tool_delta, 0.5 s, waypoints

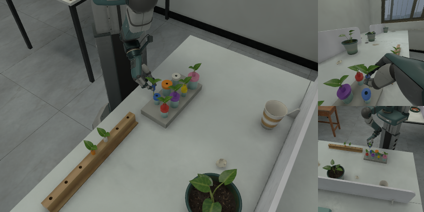R -27 789 780, 65 71 -27, -39 0 -92, 2, tips 15 35 125, 16 59 126, 6 44 67. Base. Camera 938, 0 76 65, 100 0 0

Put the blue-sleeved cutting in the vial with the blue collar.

R503486509505501496499t500507498i501493498m500500500 B500500500
